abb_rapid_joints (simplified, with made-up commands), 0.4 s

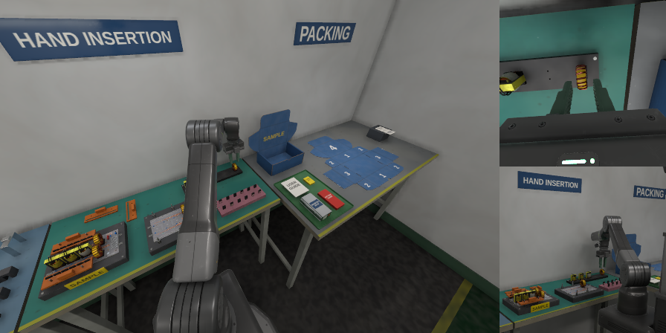R joints 29 68 34 0 78 -28, 663 -408 87, 0 0 -100, -1 -100 0, 32. Torso joints 447. Base. Camera -94 -47 701, 67 -41 -62, -52 -85 0
MoveAbsJ [29.0,67.9,34.0,0.2,77.8,-28.4], v10, fine, tool0;
g_MoveTo 31.5;
Set_torso [447.1];
Set_base [0.0,0.0,0.0];

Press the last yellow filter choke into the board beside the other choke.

MoveAbsJ [28.9,67.9,34.6,0.2,77.3,-28.4], v10, fine, tool0;
Set_base [-0.2,-0.2,0.0];
